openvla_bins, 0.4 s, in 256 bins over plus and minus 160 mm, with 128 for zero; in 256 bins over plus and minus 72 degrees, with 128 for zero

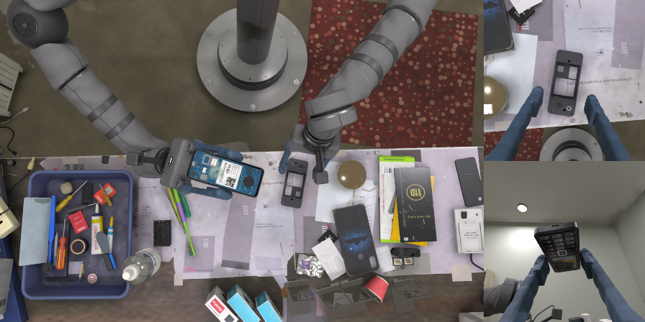R -27 23 594, 69 11 -72, -27 95 -12, 50. L 143 20 854, -7 45 89, -98 -19 1, 68. Camera 901, 1 -12 -99

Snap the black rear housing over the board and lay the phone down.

128 128 128 128 128 128 57 127 132 146 128 128 128 139
